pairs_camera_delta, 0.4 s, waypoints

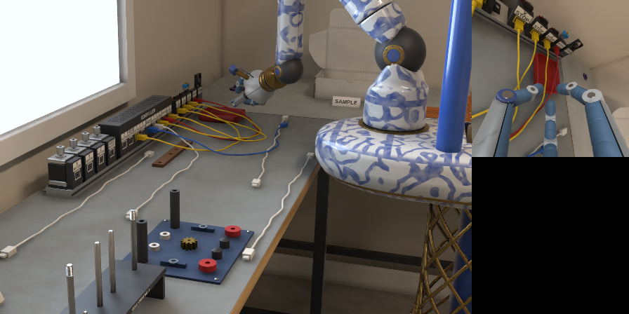R 14 -168 1951, -47 21 86, 67 -55 50, 25, tips 0 -21 147, 18 10 146, -18 10 146. Base. Camera 527, 2 -95 -31

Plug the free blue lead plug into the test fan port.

position x=+52 y=+7 z=-5 rotation rx=-1.1 ry=+25.4 rz=+6.2 thumb thumb_x=+0 thumb_y=+1 thumb_z=+0 index index_x=+0 index_y=+0 index_z=+0 middle middle_x=+0 middle_y=+1 middle_z=+0 | base forward=+0 left=+0 turn_left=+0.0
